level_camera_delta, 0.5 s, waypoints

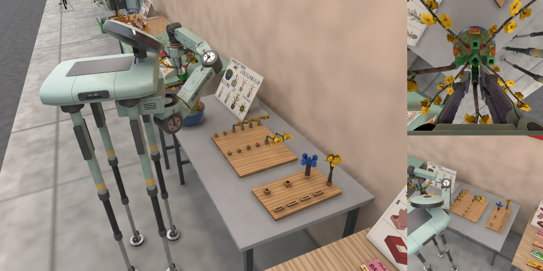R -208 730 1803, -1 100 -3, -43 -3 -90, 19. Base. Camera 1070, -5 56 83, 100 8 0

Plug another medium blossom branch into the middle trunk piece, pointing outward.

R500494500501501501511 B500500500
